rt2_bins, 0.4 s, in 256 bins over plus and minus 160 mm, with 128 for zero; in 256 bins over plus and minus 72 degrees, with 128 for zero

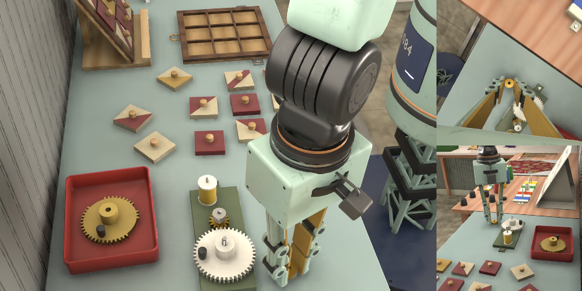R 495 452 29, -1 0 -100, 90 43 0, 25. Camera 650 848 673, -9 -70 -70, -99 12 1

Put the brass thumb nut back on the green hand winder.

0 128 127 135 128 127 131 227
